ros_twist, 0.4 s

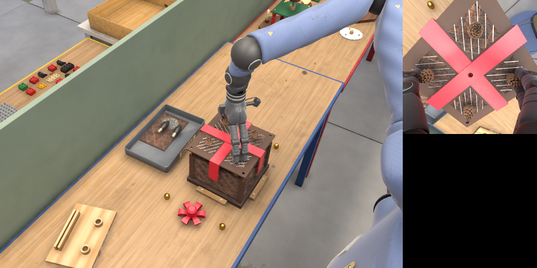R 636 -298 198, -2 1 -100, -77 63 2, 152, tips 0 -100 171, 15 97 174, -15 99 173. Base. Camera 172 504 1161, 41 -56 -72, -79 -61 2

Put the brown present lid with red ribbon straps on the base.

twist: {linear: {x: 0.004, y: -0.001, z: -0.012}, angular: {x: 0.02, y: 0.00, z: -0.02}}
gripper: {position: 0.152}
thumb: {thumb_x: 0.000, thumb_y: 0.000, thumb_z: 0.000}
index: {index_x: 0.000, index_y: 0.000, index_z: 0.000}
middle: {middle_x: 0.000, middle_y: 0.000, middle_z: 0.000}
cmd_vel: {linear: {x: 0.000, y: 0.000}, angular: {z: 0.000}}
